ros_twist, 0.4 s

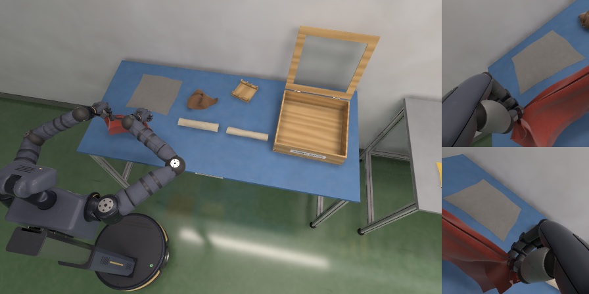R 607 -173 1071, 12 5 -99, 99 -4 12, 0, tips 15 44 122, 20 57 125, 3 53 124, -12 50 122, -27 52 109. L 617 30 1071, 12 -5 -99, -99 4 -12, 0, tips 20 -49 121, 16 -56 127, 4 -46 123, -12 -47 122, -28 -49 109. Base. Camera -156 -778 2341, 46 10 -88, 16 -99 -4

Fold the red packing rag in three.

right_twist: {linear: {x: 0.008, y: -0.002, z: 0.038}, angular: {x: 0.00, y: -0.05, z: 0.00}}
right_gripper: {position: 0.000}
right_thumb: {thumb_x: 0.000, thumb_y: 0.000, thumb_z: 0.000}
right_index: {index_x: 0.000, index_y: 0.000, index_z: 0.000}
right_middle: {middle_x: 0.000, middle_y: 0.000, middle_z: 0.000}
right_ring: {ring_x: 0.000, ring_y: 0.000, ring_z: 0.000}
right_little: {little_x: 0.000, little_y: 0.000, little_z: 0.000}
left_twist: {linear: {x: 0.006, y: -0.002, z: 0.038}, angular: {x: -0.02, y: -0.04, z: 0.00}}
left_gripper: {position: 0.000}
left_thumb: {thumb_x: 0.000, thumb_y: 0.000, thumb_z: 0.000}
left_index: {index_x: 0.000, index_y: 0.000, index_z: 0.000}
left_middle: {middle_x: 0.000, middle_y: 0.000, middle_z: 0.000}
left_ring: {ring_x: 0.000, ring_y: 0.000, ring_z: 0.000}
left_little: {little_x: 0.000, little_y: 0.000, little_z: 0.000}
cmd_vel: {linear: {x: 0.000, y: 0.000}, angular: {z: 0.000}}
